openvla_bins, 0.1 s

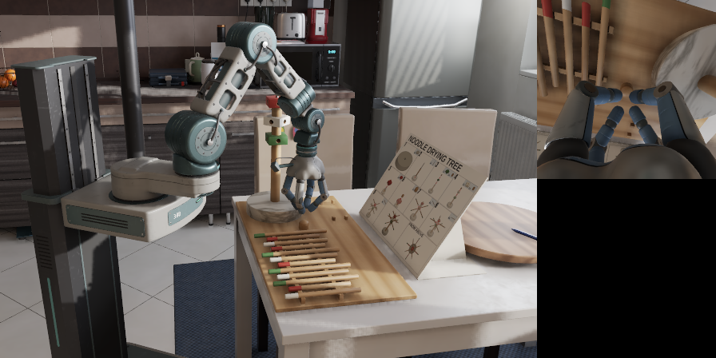R 105 80 1575, -1 94 34, 36 -31 88, 23, tips 0 -23 154, 20 0 153, 0 19 153, -20 0 153. Base. Camera 1439, 1 -94 -34

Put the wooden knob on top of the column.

128 132 129 128 128 128 67 128 128 128 128 128 128 128 128 128 128 128 128 128 128 128
